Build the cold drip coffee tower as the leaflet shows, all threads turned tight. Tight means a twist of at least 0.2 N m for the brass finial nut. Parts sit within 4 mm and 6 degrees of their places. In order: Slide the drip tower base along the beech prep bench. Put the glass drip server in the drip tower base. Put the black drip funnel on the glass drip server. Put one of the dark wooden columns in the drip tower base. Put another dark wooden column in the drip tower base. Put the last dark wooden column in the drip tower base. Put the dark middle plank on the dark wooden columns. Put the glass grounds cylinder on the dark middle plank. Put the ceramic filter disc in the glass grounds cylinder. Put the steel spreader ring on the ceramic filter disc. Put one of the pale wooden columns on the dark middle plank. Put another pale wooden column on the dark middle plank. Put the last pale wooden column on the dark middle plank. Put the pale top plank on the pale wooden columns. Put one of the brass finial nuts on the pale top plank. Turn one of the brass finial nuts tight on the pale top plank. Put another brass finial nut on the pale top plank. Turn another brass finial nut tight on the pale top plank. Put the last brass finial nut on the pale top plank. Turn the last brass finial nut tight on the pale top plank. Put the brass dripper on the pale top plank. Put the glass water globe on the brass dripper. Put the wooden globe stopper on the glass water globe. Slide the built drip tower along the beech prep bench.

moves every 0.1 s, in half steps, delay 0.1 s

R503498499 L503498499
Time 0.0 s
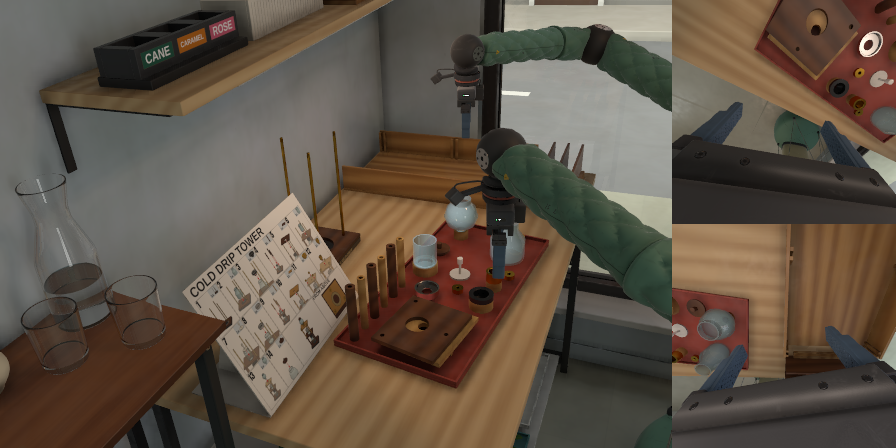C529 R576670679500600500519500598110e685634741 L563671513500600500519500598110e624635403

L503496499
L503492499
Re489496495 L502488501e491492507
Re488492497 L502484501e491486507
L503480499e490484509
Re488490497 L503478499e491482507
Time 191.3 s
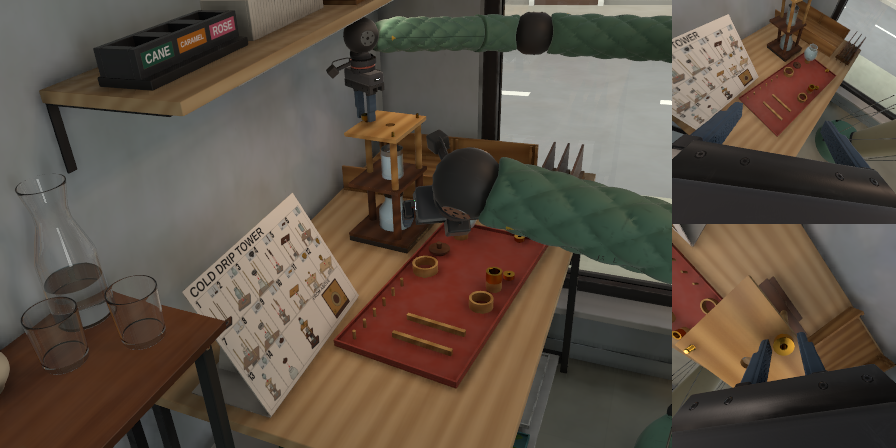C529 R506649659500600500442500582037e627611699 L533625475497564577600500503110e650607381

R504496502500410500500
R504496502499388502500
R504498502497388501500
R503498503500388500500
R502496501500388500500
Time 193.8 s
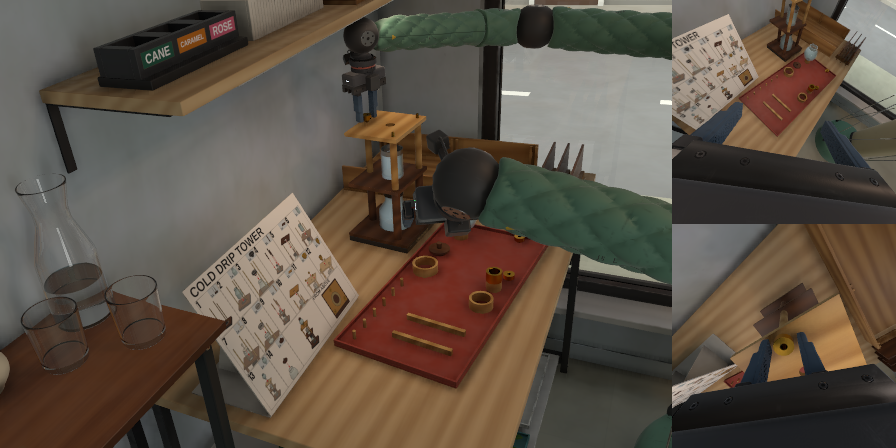C529 R507649659500600501564500577037e628606699 L533625475497564577600500503110e650607381

R501496503500386500500
R504498502500388500500
R504498502500406500473
R504496502500450500500
hold
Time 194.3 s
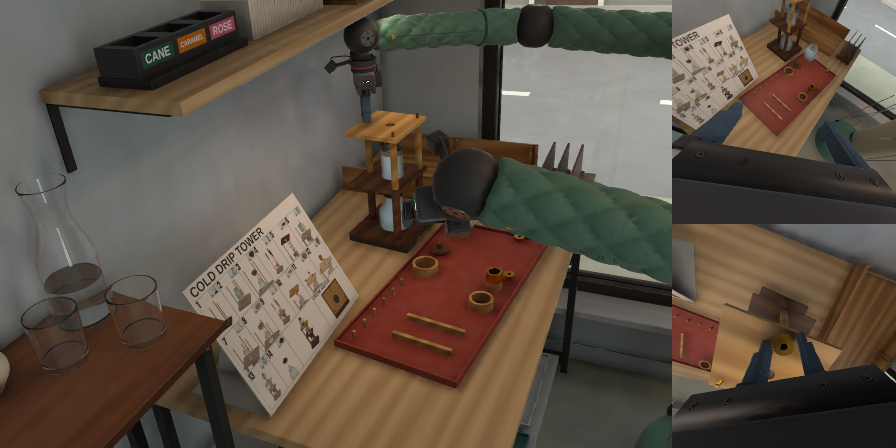C529 R506649659500600500485500599026e628606699 L533625475497564577600500503110e650607381

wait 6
R504494502
hold
hold
R505494504500546500500
R505494504500590500500
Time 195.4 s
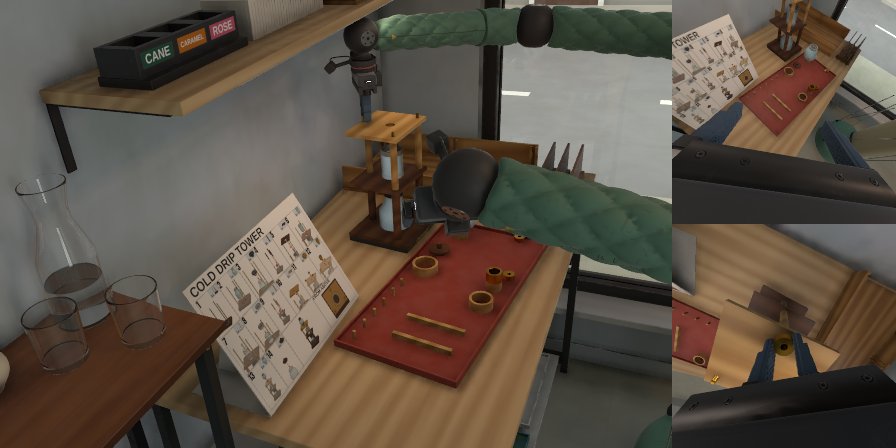C529 R506649659500600500496500600025e628606700 L533625476497564577600500503110e650607381

R505494504500612500500
R504494502500612500500
R504494502499614502500
R504494502499614502500
R505494504500612500500
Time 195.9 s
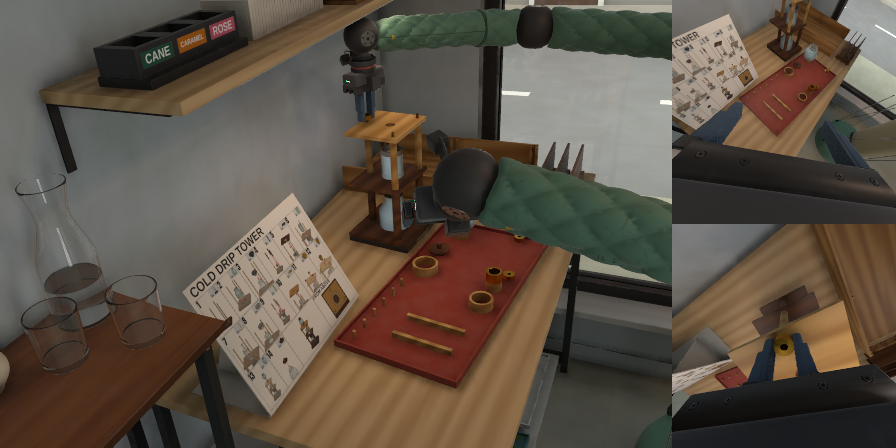C529 R506649659500600501582500557025e628606700 L533625476497564577600500503110e650607381

R506494502500614500500
R504494502500614500500
R504494502500612500500
R504494502499610502500
R506494502500614500500
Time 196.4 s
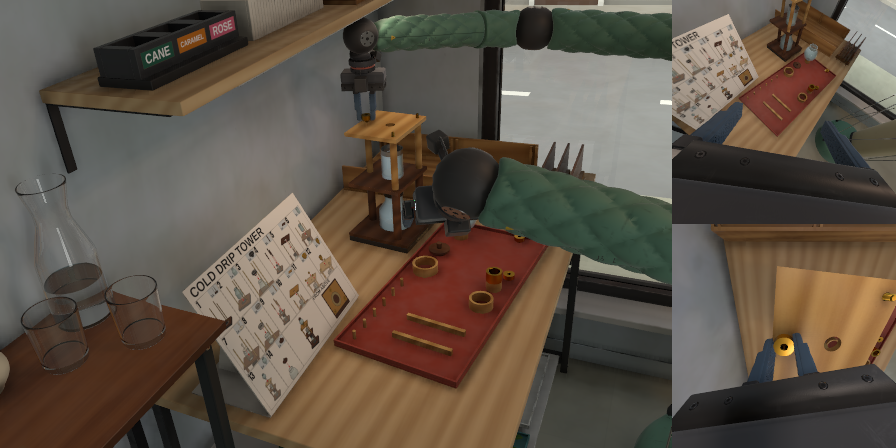C529 R506649659500600500591500459025e628607699 L533625476497564577600500503110e650607381

R505494504500612500500
R504494502500614500500
R504494502500612500500
R504494502500610500500
R506494502500610500500
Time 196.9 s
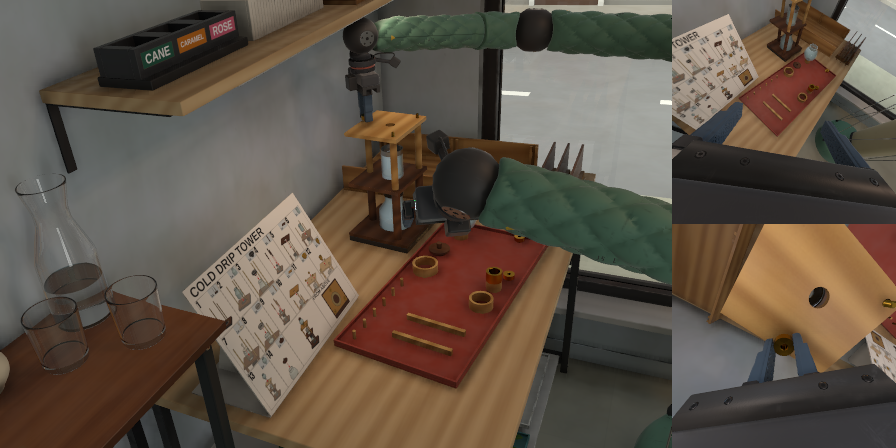C529 R506649659501600500513500401025e628609699 L533625476497564577600500503110e650607381

R506494502500612500500
R504494502500612500500
R504494502500612500500
R504494502500612500500e481498477
R504494502500614500500
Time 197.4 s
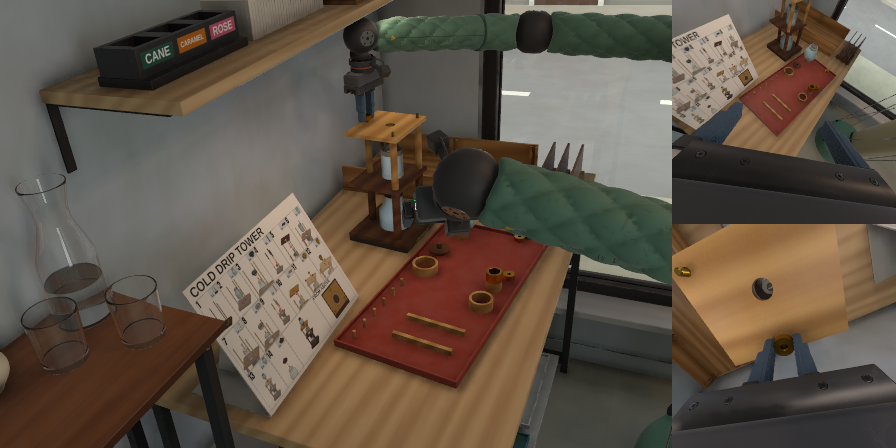C529 R506649659500600499430500429025e628610699 L533625476497564577600500503110e650607381

R505494504500614500500
R505494504500614500500
R505494504500612500500
R504494502500614500500
R504494502500612500500
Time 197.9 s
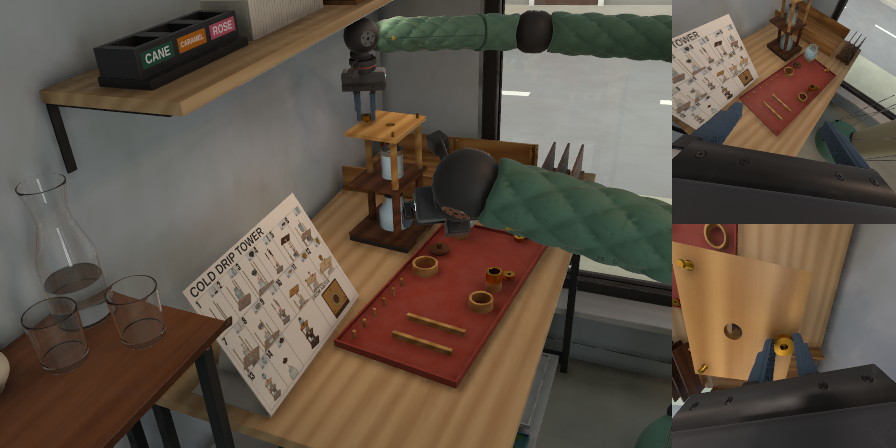C529 R506649659500600500405500533025e628610699 L533625475497564577600500503110e650607381

R504494502500612500500
R503494503500592500512
R505494504500548500500
R505494504500516500500
R504498502
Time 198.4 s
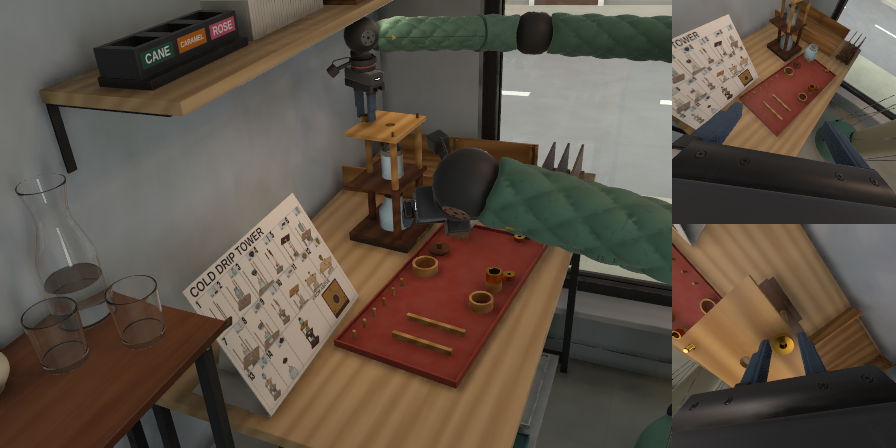C529 R507649660499600500443500582037e628610699 L533625475497564577600500503110e650607381

hold
hold
hold
hold
hold
hold
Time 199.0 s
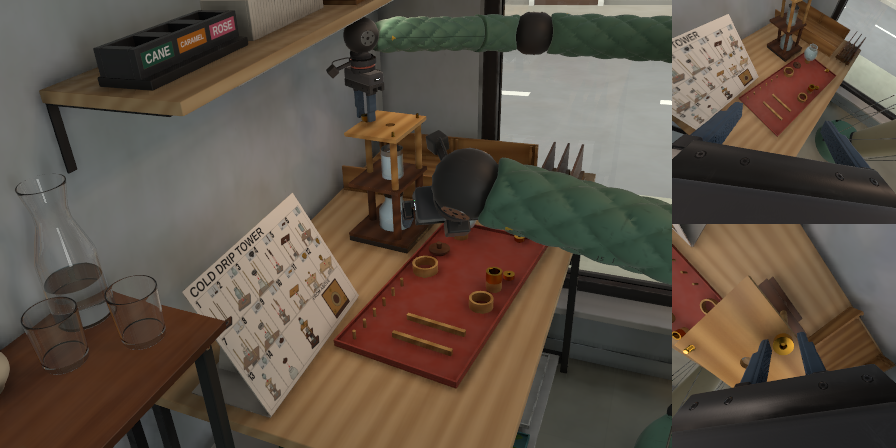C529 R506649659500600500442500582037e628611699 L533625476497564577600500503110e650607381

hold
R504498502
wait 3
R504498502500456500500
R504498502500410500500
R504496502498388499500
